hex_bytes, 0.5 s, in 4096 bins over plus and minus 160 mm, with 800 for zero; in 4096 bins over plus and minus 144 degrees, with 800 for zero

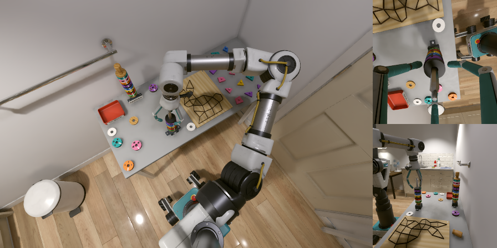R -83 767 325, -11 99 -5, -17 -7 -98, 66, tips 0 -40 199, 34 20 199, -33 19 199. Camera 1721, 0 93 36, 100 0 0

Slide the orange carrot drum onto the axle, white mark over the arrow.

7908444E380B8077DF9DF8008008008008008007F780C7FE
